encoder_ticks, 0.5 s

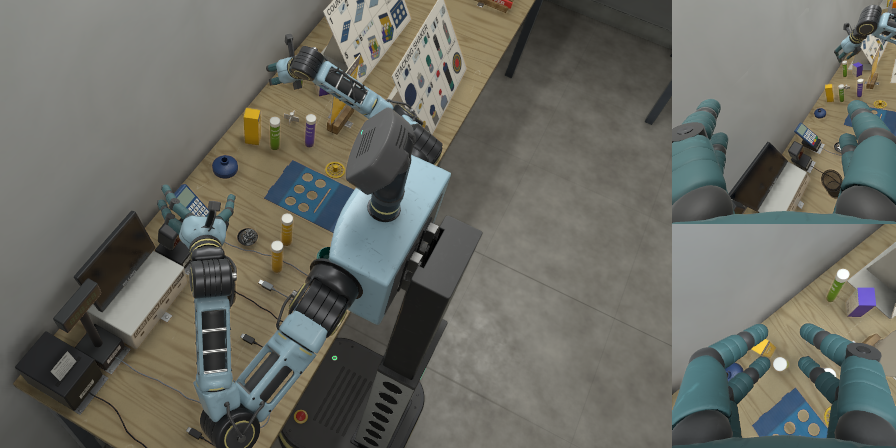R joints 23 45 -4 110 22 -96 140, 549 -437 305, 54 -36 -76, -63 -77 -8, 28, tips 19 -22 131, 19 22 131, -19 22 131, -19 -22 131. L joints 13 65 37 141 -74 67 -104, 378 190 575, 65 -71 -29, -76 -55 -35, 112, tips 19 66 131, 19 -66 131, -19 -66 131, -19 66 131. Torso joints 862. Base. Camera -164 795 1737, 20 -51 -84, -88 -47 7
2308,2556,2003,3302,2296,961,3644,28,19,-22,131,19,22,131,-19,22,131,-19,-22,131,2197,2793,2465,3657,1207,2811,867,112,19,66,131,19,-66,131,-19,-66,131,-19,66,131,862,0,0,2048

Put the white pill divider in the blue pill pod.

2321,2503,1938,2981,2192,1138,3680,28,19,-22,131,19,22,131,-19,22,131,-19,-22,131,2197,2792,2466,3658,1207,2812,867,112,19,66,131,19,-66,131,-19,-66,131,-19,66,131,862,0,0,2048
